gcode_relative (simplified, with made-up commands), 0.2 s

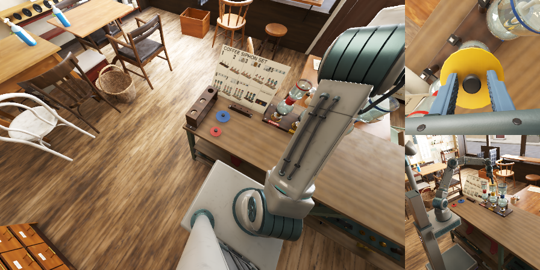R 650 -107 1109, 15 -13 -98, -70 -71 -1, 36. Base. Camera -23 183 1520, 39 23 -89, 52 -86 0

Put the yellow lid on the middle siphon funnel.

G91 G1 X-0.7 Y1.5 Z16.0
